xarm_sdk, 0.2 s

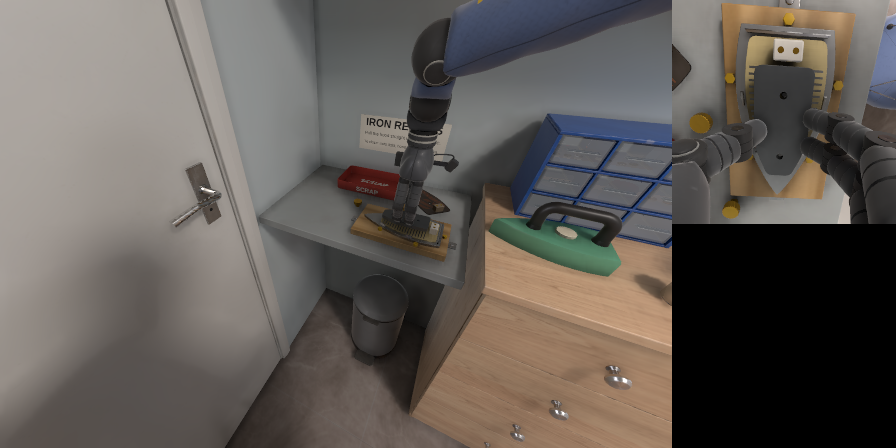R 693 -8 933, -1 -1 -100, -99 16 1, 33, tips 0 -28 177, 15 28 179, -15 28 178. Base. Camera 139 21 1302, 75 23 -62, 28 -96 0
arm.set_servo_cartesian([693.2, -7.6, 932.9, 179.5, -0.4, -99.0])
arm.set_gripper_position(186)
arm.move_thumb(0.0, -28.3, 176.6)
arm.move_index(15.2, 27.5, 178.7)
arm.move_middle(-15.2, 27.6, 178.4)
base.move(0.0, 0.0, 0.0)

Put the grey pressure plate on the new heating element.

arm.set_servo_cartesian([693.3, -7.3, 927.3, 179.5, -0.4, -99.0])
arm.set_gripper_position(101)
arm.move_thumb(0.0, 4.4, 160.9)
arm.move_index(15.2, 0.3, 167.8)
arm.move_middle(-15.2, 1.4, 168.4)
